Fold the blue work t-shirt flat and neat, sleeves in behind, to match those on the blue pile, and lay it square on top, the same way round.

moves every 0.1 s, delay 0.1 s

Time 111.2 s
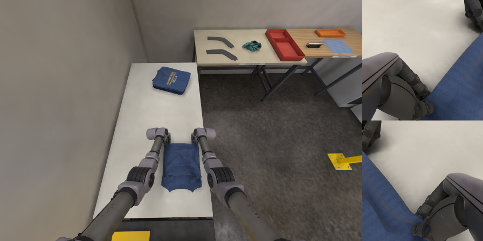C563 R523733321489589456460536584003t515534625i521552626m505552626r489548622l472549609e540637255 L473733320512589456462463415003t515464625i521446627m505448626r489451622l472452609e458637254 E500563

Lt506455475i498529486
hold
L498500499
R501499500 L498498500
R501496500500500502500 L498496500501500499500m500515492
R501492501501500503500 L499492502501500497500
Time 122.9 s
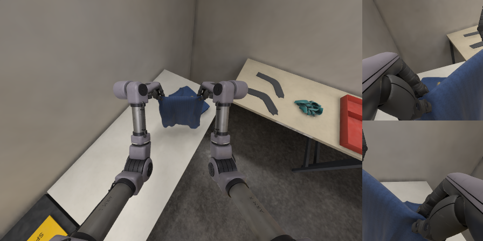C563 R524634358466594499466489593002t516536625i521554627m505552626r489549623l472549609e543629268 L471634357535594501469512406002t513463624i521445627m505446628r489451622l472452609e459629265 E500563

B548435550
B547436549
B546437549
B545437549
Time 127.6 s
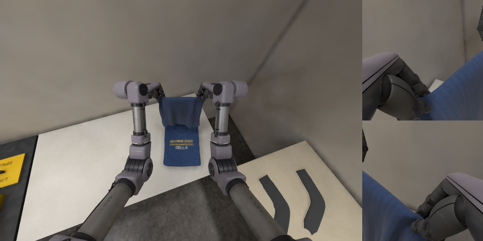C563 R524634358466594499466488593001t518537625i521554627m505552626r489548622l472549609e541629265 L472634357535594501469512406002t511462624i521445627m505445628r489451622l472452609e457629264 E500563

R501499508502501500500 L500499508502499500500
R501500510502501500500 L500500510502499500500
R502500512503501500500 L500501512503499500500
R502500513504501500500 L501501513504498500500
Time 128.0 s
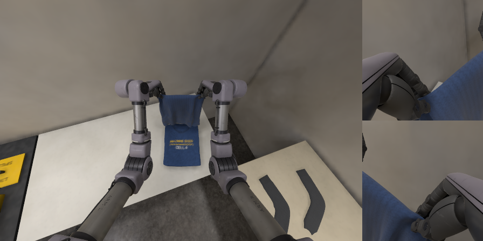C563 R524634362466594503468485594001t518537625i521554627m505552626r489548622l472549609e541628267 L472634362535594504470515406002t511462624i521445627m505445628r489451622l472452609e457628265 E500563

R502501514504501500500 L501501514504498500500
R502502516504501500500 L501501515504498500500
R502502517504501500500 L501501517505498500500
R502502516505502500500 L501502516505498500500
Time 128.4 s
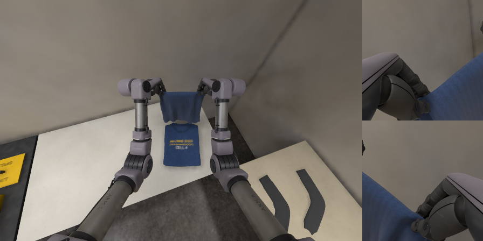C563 R525635368466594508469481593001t518537625i521554627m505552626r489548622l472549609e542626268 L472635367534593510472520406002t511462624i521445627m505445628r489451622l472452609e457627266 E500563

R502502516505502500500 L501503516505498501500
R501503515505501500500 L500503515505498501500
R502504515505501500500 L500503515505498500500
R502504514505502500500 L500504513505498500500
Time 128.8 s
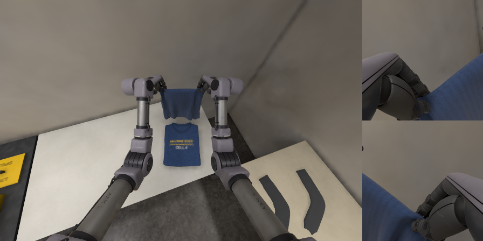C563 R525636375466593515471475592001t518537625i521555627m505552626r489548622l472549609e543625270 L473636374533593517475526407002t511462624i521445627m505445628r489451622l472452609e458625268 E500563

R501504513505502500500 L500505513505498500500
R501505513505502500500 L500506513505498500500
R501508513505502500500 L499508513505498500500
R501510512506502500500 L499511512505498500500
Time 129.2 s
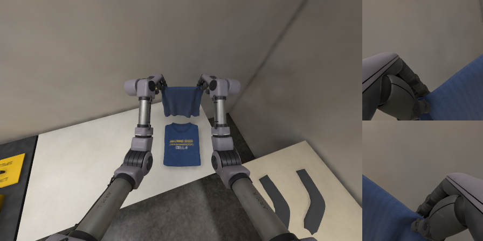C563 R525638380466592522473469591001t518537625i521555627m505552626r489548622l472549609e543624271 L473638380533591523477532408002t511462624i521445627m505445628r489451622l472452609e457624269 E500563

R501512512506502500500 L499513512506498500500
R501515511505502500500 L499514512506498500500
R501516511505502500500 L500515511505498500500
R500517509505502500500 L500516508504498500500
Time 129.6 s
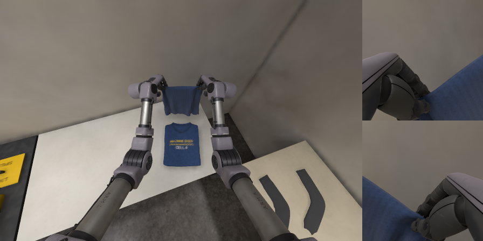C563 R525645386467589530476461589001t518537625i521555627m505552626r489548622l472549609e543623271 L473645385532589531479539410002t511462624i521445627m505444628r489451622l472452609e457623270 E500563

R500517506504502500500 L500517506504499500500
R500516503 L499516503
R501515501 L499515500
R501515497499500500500 L499515497499500500500
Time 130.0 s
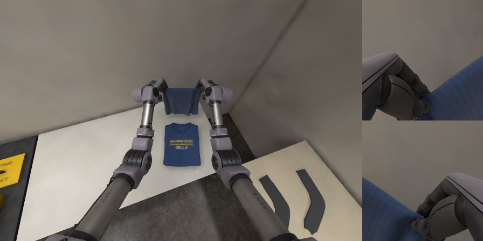C563 R525651388467588533478458588001t518537625i521555627m505552626r489548622l472549609e544624271 L473651387532588534480542411002t511462624i521445627m505444628r489451622l472452609e457624269 E500563

R501516493498499501500 L499517493498500499500
R501516491498499501500 L499516491498500499500
R501516489498499501500 L499516489498501498500
R501514488497499502500 L499514488497501498500
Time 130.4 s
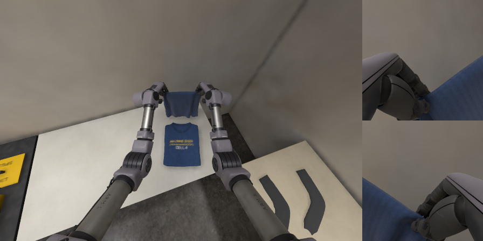C563 R525658384466589530477461589001t518537625i521555627m505552626r489548622l472549609e544627268 L473658383534589532480540410002t511462624i521445627m505444628r489451622l472452609e456627267 E500563

R500511488497499502500 L498512488497501499500
R501509487497499501500 L499508487497501499500
R501506486498499501500 L499506487498501499500
R501504485498499502500 L499504485498501498500
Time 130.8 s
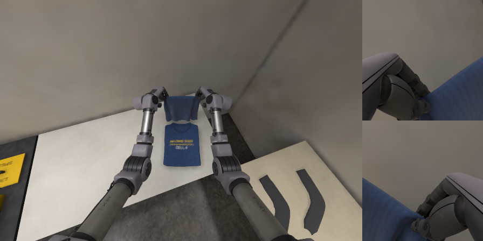C563 R525662379463589526477464590001t518537625i521555627m505552626r489548622l472549609e545630264 L473662378536589527479536409002t511462624i521445627m505444628r489451622l472452609e456630263 E500563

R501503485498499502500 L499503484498501498500
R500503484497498501500 L499503483497501499500
R500502483497498501500 L499503483497501499500
R501502482498499501500 L499502483498501498500
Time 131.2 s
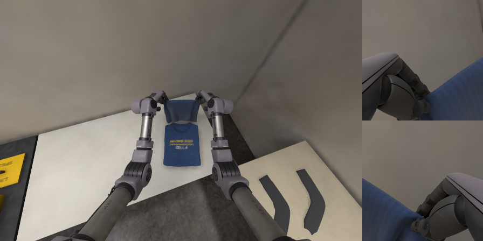C563 R525663372461589522475467591001t518537625i521555627m505552626r489548622l472549609e545634260 L473663371538589524479534408002t511462624i521445627m505444628r489451622l472452609e456635258 E500563

R501502482498499501500 L499502482498501498500
R500502483498499501500 L499502483498501499500
R500502484498499501500 L500502484
R500503483498499501500 L499503483498501499500
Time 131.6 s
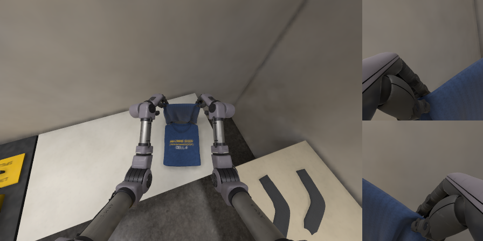C563 R525664366460590520475468592001t518537625i521555627m505552626r489548622l472549609e545638255 L473664365540589522478532408002t511462624i521445627m505444628r489452622l472452609e456638253 E500563

R501502483 L499503483
R500502484499499501500 L499502484
R500502485499499501500 L500502485499501500500
R500502487 L500502487
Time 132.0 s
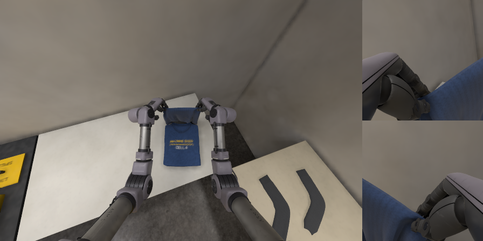C563 R526665359459589518475470592001t518537625i521555627m505552626r489548622l472549609e545641250 L473665358540589520478531407002t511462624i521445627m505444628r489452622l472452609e456641248 E500563

R500501489499500501500 L499501489499500499500
R500501491 L499501491499500499500
R500501492 L500501492
R500500494 L500500494
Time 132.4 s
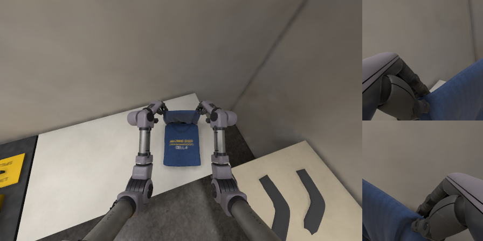C563 R526666354459589517475470592001t518537625i521555627m505552626r489548622l472549609e545643245 L473666353541589519478530407002t511462624i521445627m505444628r489452622l472452609e457643243 E500563

R501500495499499500500 L500501495
hold
hold
hold
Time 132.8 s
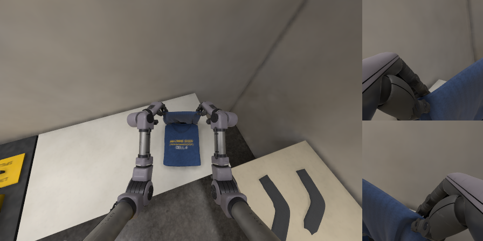C563 R526666353458589516474471592001t518537625i521555627m505552626r489548622l472549609e545644244 L473666352541589519478530407002t511462624i521445627m505444628r489452622l472452609e457644242 E500563

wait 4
R500500498 L500500498
R500501495 L500501495
R500503492500500501500 L500503492
R500504491 L499504491
R500505489 L499505489499500499500
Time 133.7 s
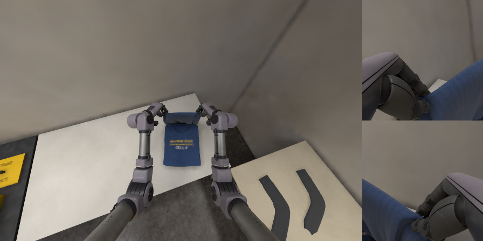C563 R526667350458589516474471592001t518537625i521555627m505552626r489548622l472549609e545645241 L473667350541589519478530407002t511462624i521445627m505444628r489452622l472452609e458645240 E500563

R500506487 L500506487
R500508485500500501500 L500508485500500499500
R501508484 L500509483
R501510482 L499510482
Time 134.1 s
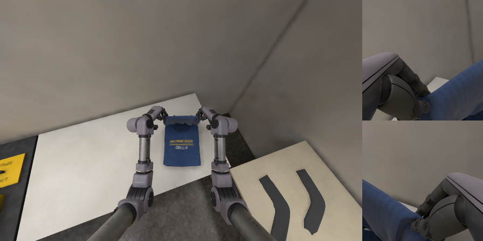C563 R526670345457589517475471592001t518537625i521555627m505552626r489548622l472549609e544647235 L473669344542589518478530407002t511462624i521445627m505444628r489452622l472452609e458647234 E500563

R500510481 L500510482500500499500
R500511482500500501500 L500511482
R500511483 L499512483
R501512483 L499513483
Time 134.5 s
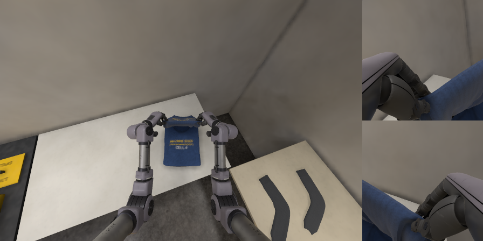C563 R526673339457589517475470592001t518537625i521555627m505552626r489548622l472549609e544649230 L473673338543589518478530407002t511462624i521445627m505444628r489452622l472452609e458649228 E500563

R500513484 L499512484
R500514484501500500500 L500513484501500500500
R500514484 L500514484
R501514484 L500515484
